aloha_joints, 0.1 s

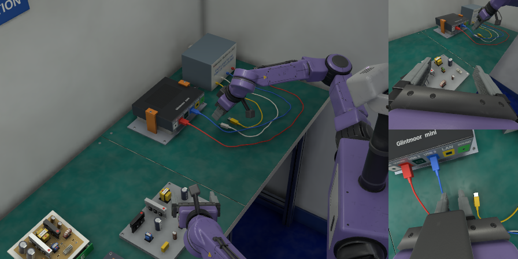R joints -40 103 -128 114 50 98 -149, 519 -399 924, 42 -20 -89, -43 -90 0, 25. L joints 144 57 43 116 1 -32 116, 509 79 1020, 32 -87 -38, -95 -30 -11, 94. Torso joints 596. Base. Camera 293 967 2084, 17 -73 -67, -98 -21 -2
[2.521, 0.987, 0.749, 2.019, 0.018, -0.551, 2.031, 1.00, -0.698, 1.804, -2.237, 1.996, 0.870, 1.714, -2.603, 0.26, 0.596, 0.000, 0.000, 0.000]

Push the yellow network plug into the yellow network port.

[2.522, 0.985, 0.748, 2.019, 0.018, -0.550, 2.031, 1.00, -0.625, 1.560, -2.272, 2.131, 0.704, 1.852, -2.726, 0.26, 0.596, 0.000, 0.000, 0.000]
